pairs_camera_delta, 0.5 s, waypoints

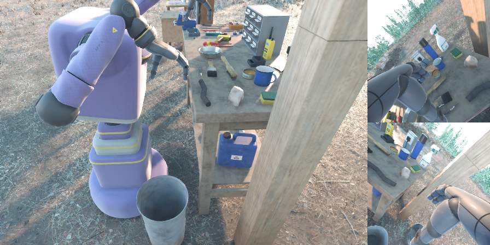R -46 -145 643, 1 79 62, 100 -3 3, 83, tips 17 -11 104, 26 92 107, 7 92 107. L 62 -465 934, 1 79 62, -100 3 -3, 83, tips 17 11 104, 26 -92 107, 7 -92 107. Camera 1394, -1 -79 -62

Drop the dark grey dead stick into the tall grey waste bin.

R: position x=+4 y=+30 z=+25 rotation rx=+3.4 ry=+2.3 rz=-5.2 grip=-23 thumb thumb_x=+0 thumb_y=+18 thumb_z=+2 index index_x=+0 index_y=-13 index_z=+0 middle middle_x=+0 middle_y=-13 middle_z=+0 | L: position x=+0 y=-3 z=-2
